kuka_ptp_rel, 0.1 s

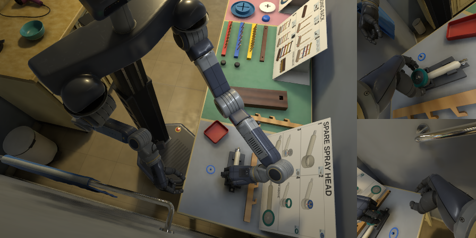R joints -17 -33 -4 132 -36 -49 102, 386 -161 160, 62 44 -65, 58 -82 0, 17, tips 15 24 124, 15 70 126, 6 43 74, -10 40 67, -22 39 59. L joints -9 56 -13 30 41 -107 -124, 509 36 59, 0 0 -100, 79 61 0, 64, tips 14 -7 124, 24 -86 126, 7 -87 126, -10 -41 66, -22 -39 60. Torso joints 695. Base. Camera 531 -224 1009, -37 26 -89, 69 72 -8

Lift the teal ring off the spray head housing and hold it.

R: PTP_REL {A1 0.00, A2 -0.01, A3 -0.04, A4 0.01, A5 -0.05, A6 -0.01, A7 0.03}
L: PTP_REL {A1 0.01, A2 -0.03, A3 0.01, A4 0.06, A5 0.00, A6 -0.02, A7 0.01}
L: GRIP(64.5)
